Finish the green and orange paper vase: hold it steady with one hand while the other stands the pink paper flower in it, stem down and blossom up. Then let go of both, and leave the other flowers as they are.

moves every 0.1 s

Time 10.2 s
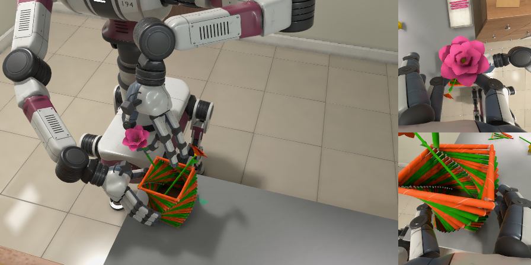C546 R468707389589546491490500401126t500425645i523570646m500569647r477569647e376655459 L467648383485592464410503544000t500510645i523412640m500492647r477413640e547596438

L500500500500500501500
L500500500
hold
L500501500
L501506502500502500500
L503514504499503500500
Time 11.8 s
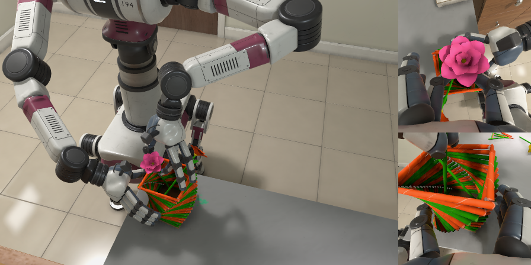C546 R468707389589546491490500401126t500425645i523570646m500569647r477569647e376655459 L472682393481591464416504554000t500510645i523412640m500492647r477413640e555610443

L501508503t500498500m500503499
Lt500501500m500499500
Lt500502500m500498500
Lt500503500m500497500
Lt500504499m500496499
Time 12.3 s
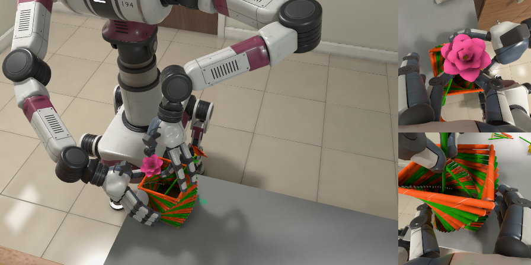C546 R468707389589546491490500401126t500425645i523570646m500569647r477569647e376655459 L472684394480591464416504554004t500512646i523412640m500490647r477413640e555611443

Lt500506499i500493495m500493499r500493496
Li500489492r500490493
Li500488491m500496500r500487491
Li500491493m500499500r500490493
hold
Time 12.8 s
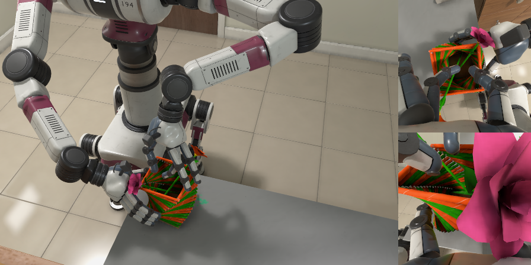C546 R468707389589546491490500401126t500425645i523570646m500569647r477569647e376655459 L472684394480591464416504554016t500517645i523401632m500484647r477401632e555611443

Li500497497r500497497
hold
hold
Ri500499500 L502494501i500499499
Rt500501500i500499500 L503488504
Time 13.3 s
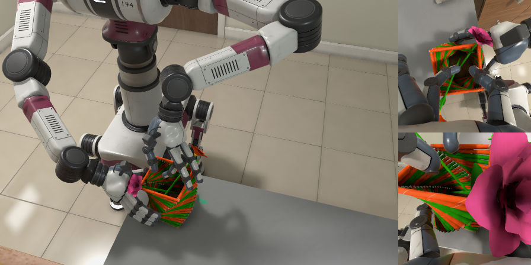C546 R468707389589546491490500401126t500425645i523570646m500569647r477569647e376655459 L472683394481591464416504554016t500518645i523398629m500484647r477398629e555611443

Rt500499499i500502500m500502500r500502500 L504481507r500499500
Rt500497498i500503500m500503500r500503500 L505477509
Rt500495498i500504500m500504500r500504500 L507474510
Rt500492496i500509497m500509497r500508497 L508473512
Rt500485490i500516491m500516491r500516491 L509473513
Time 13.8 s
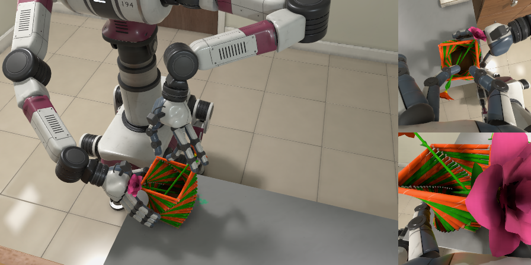C546 R468707389589546491490500401126t500421643i523575645m500574646r477574646e376655459 L475671399480591463416504554016t500518645i523398629m500484647r477397629e560608449

Rt500481486i500521487m500520487r500520487 L509473514
Rt500485489i500516489m500517488r500517488 L510474515
Rt500491493 L511475515
L511477514
R499500500m500502499r500502499 L509480513
